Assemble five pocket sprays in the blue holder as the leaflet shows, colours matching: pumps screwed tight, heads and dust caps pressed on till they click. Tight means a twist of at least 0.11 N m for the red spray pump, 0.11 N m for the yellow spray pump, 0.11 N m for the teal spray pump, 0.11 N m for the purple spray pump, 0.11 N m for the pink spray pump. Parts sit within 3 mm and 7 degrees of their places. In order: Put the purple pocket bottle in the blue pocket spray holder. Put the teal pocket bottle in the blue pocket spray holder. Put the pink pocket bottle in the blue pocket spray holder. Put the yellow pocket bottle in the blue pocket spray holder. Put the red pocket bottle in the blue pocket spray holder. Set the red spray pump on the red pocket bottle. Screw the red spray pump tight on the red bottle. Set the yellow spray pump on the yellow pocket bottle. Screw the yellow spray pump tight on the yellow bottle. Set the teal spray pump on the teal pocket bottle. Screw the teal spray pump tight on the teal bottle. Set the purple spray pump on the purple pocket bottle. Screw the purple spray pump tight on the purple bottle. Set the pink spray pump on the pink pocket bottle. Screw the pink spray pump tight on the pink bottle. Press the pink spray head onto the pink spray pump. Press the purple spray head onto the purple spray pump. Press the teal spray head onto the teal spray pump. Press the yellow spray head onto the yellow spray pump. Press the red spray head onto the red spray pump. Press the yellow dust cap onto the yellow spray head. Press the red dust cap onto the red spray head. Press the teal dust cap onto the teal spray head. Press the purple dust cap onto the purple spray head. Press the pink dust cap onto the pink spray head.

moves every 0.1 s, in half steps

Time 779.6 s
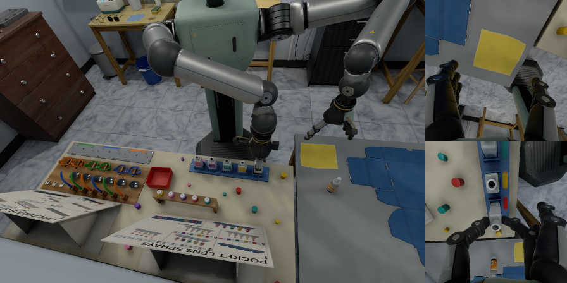C553 R528680352500600500520500598017t500481644i523578645m500515646r477578645e464580379 L596671371500600499400500496126t500576645i523426647m500426647r477426647e635580430

R496502502500502500500
R497506501
R497508501
R499512502
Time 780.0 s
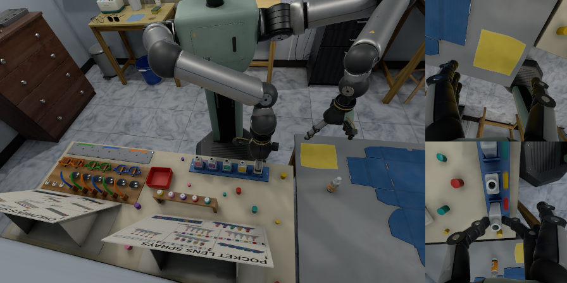C553 R528681351500600501521499598017t500481644i523578645m500515646r477578645e464581379 L596671371500600499400500496126t500576645i523426647m500426647r477426647e635580430

R498514503
R498518503
R496518502
R499514502
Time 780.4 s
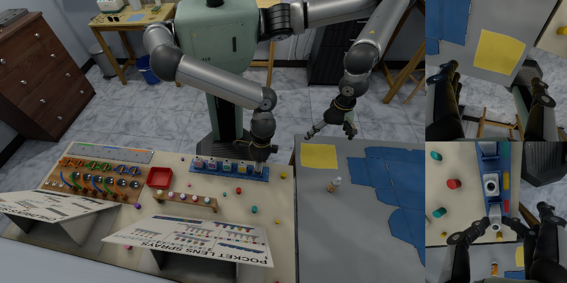C553 R528684351500600501521499598017t500481644i523578645m500515646r477578645e464583378 L596671371500600499400500496126t500576645i523426647m500426647r477426647e635580430

R499508502
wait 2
Rt500509497m500487495
Rt500503499m500495499
Rt500499500m500501500
hold
Rt500499500
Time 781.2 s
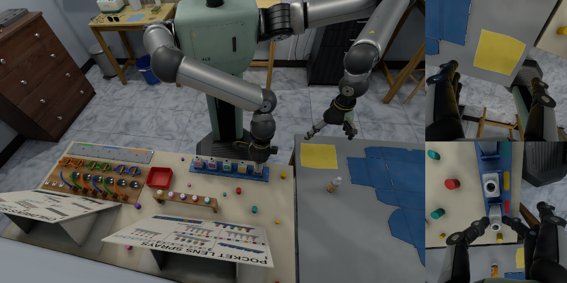C553 R528686351500600501521499598020t500479644i523578645m500517646r477578645e464584378 L596671371500600499400500496126t500576645i523426647m500426647r477426647e635580430

Rt500499500m500501500
Rt500497500m500503500
Rt500493500i500508496m500508500r500508496
Ri500514492r500514492
Rt500496500i500519488m500505500r500514492
